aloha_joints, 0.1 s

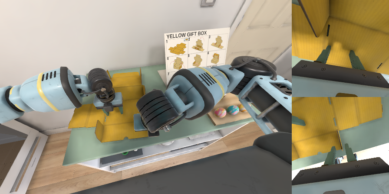R joints 115 25 -90 134 -108 98 -66, 367 -66 67, 25 -2 -97, -10 -99 -1, 29. L joints 115 26 -94 99 -97 84 -110, 500 84 15, 1 0 -100, -6 -100 0, 59. Torso joints 357. Base. Head -12 50. Camera 205 -16 454, 63 -13 -76, -21 -98 0
[2.008, 0.446, -1.642, 1.721, -1.685, 1.467, -1.917, 0.54, 2.012, 0.430, -1.562, 2.330, -1.891, 1.702, -1.156, 0.26, 0.357, 0.000, 0.000, 0.000, -0.209, 0.872]

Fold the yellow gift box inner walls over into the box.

[1.988, 0.448, -1.655, 1.710, -1.702, 1.449, -1.905, 0.54, 1.995, 0.432, -1.582, 2.322, -1.918, 1.688, -1.173, 0.24, 0.356, 0.000, 0.000, 0.000, -0.212, 0.871]
